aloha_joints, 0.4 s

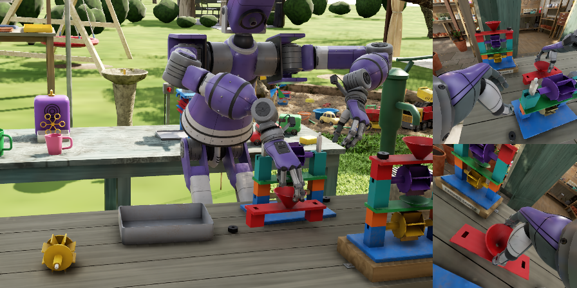R joints 123 24 -112 71 71 -44 60, 687 -80 131, -1 10 -100, 100 6 -1, 79, tips 15 1 125, 24 97 127, 7 92 125, -11 43 56. L joints 134 70 -113 123 64 -38 79, 513 169 212, 3 -50 -87, -100 -5 0, 43, tips 15 -18 124, 24 -76 125, 6 -76 125, -10 -40 66. Torso joints 382. Base. Camera 2098 -792 665, -91 32 -25, 32 95 4
[2.345, 1.230, -1.966, 2.146, 1.118, -0.667, 1.374, 0.45, 0.015, -0.018, 0.124, 0.024, -0.076, 0.125, 0.006, -0.076, 0.125, -0.010, -0.040, 0.066, 2.152, 0.416, -1.954, 1.242, 1.233, -0.760, 1.048, 0.82, 0.015, 0.001, 0.125, 0.024, 0.097, 0.127, 0.007, 0.092, 0.125, -0.011, 0.043, 0.056, 0.382, 0.000, 0.000, 0.000]

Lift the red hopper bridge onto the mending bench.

[2.343, 1.230, -1.967, 2.146, 1.117, -0.665, 1.374, 0.45, 0.015, -0.018, 0.124, 0.024, -0.076, 0.125, 0.006, -0.076, 0.125, -0.010, -0.041, 0.065, 2.117, 0.406, -1.958, 1.213, 1.206, -0.733, 1.057, 0.66, 0.016, 0.021, 0.126, 0.023, 0.091, 0.128, 0.006, 0.080, 0.124, -0.011, 0.043, 0.056, 0.382, 0.000, 0.000, 0.000]
